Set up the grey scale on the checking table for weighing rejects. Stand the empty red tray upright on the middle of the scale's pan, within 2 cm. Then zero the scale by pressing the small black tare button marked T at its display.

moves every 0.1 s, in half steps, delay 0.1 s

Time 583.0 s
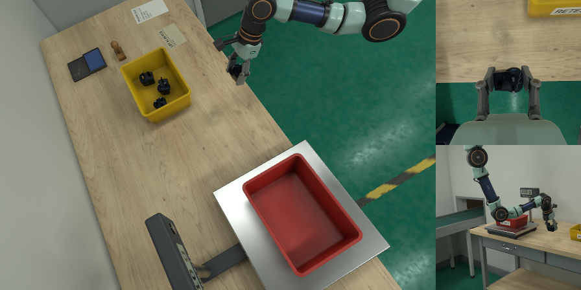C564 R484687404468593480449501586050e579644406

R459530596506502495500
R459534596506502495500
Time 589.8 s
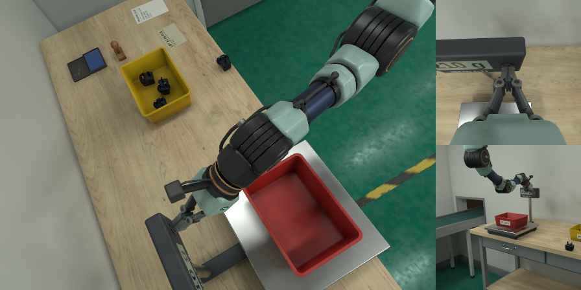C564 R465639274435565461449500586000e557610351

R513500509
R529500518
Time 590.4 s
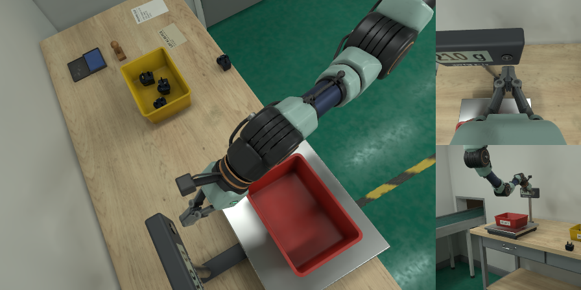C564 R469639277435564460448500586000e560616353

R521500512501500498540
R541498524503500495540
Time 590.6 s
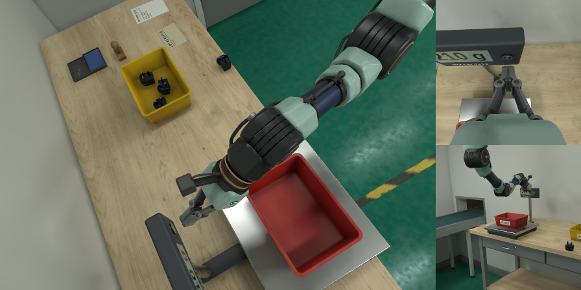C564 R470638278435565461448500586000e561617354

R564500538506500492540
R572498544507500490540
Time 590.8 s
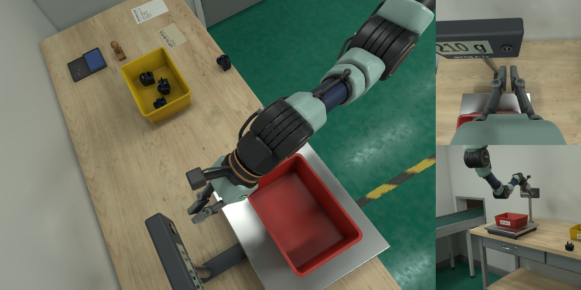C564 R479638282437568462448500586027e564622356

R575500546508500489540
R569500541507500490540
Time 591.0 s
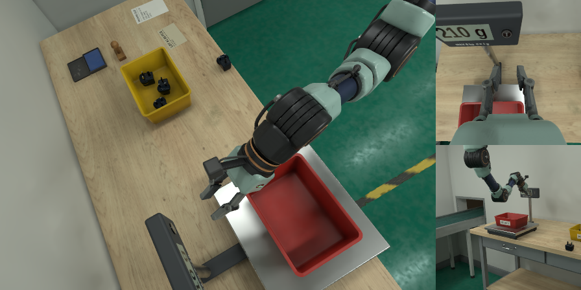C564 R485638286439570463448500586048e568627359

R551500531506500492540
R537500524505502493534
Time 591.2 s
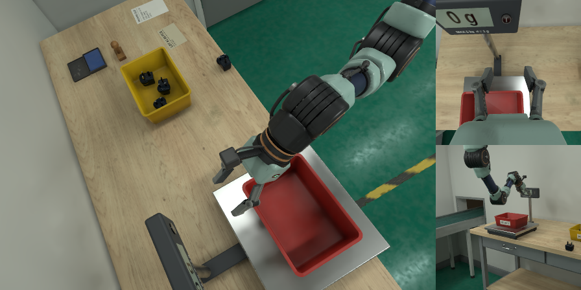C564 R492638290442573465448500586083e571629361

R519500511
R511500505501500498500
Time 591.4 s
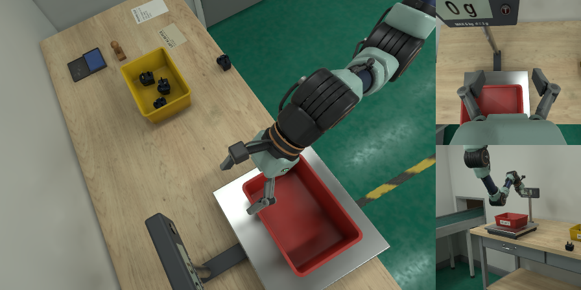C564 R493638291442574466449500586096e572630362

hold
hold
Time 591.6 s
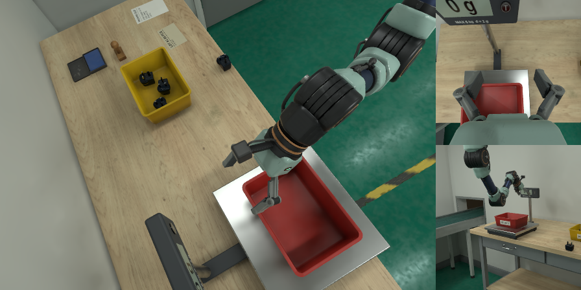C564 R494638291442574465449500586096e572631362

hold
hold
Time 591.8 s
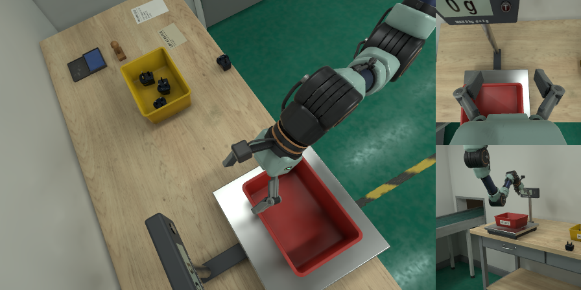C564 R494638291442574465449500586096e572631362

hold
hold
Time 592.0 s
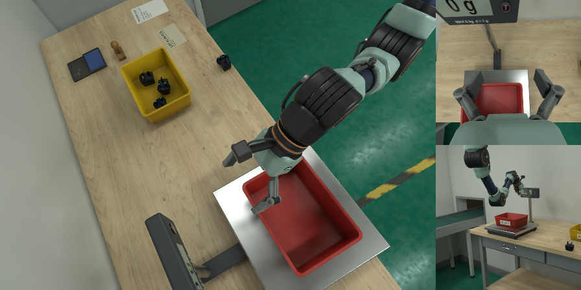C564 R494638292442574466449500586096e572631362

hold
hold
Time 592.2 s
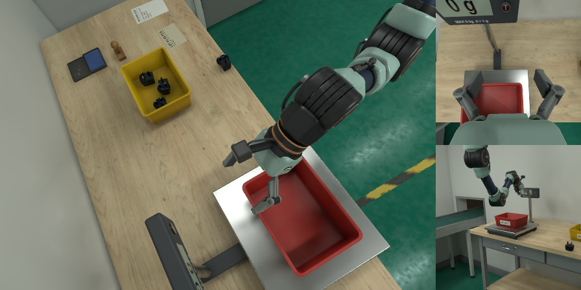C564 R494638292442574466449500586096e572631362

hold
hold
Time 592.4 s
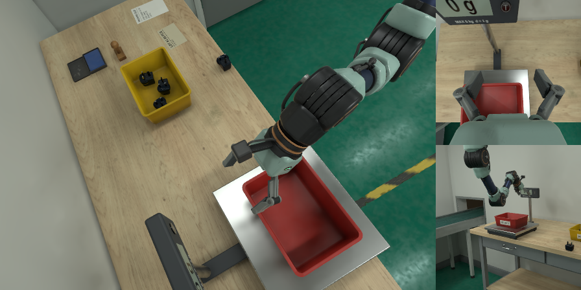C564 R494638291442574466449500586096e572631362

done
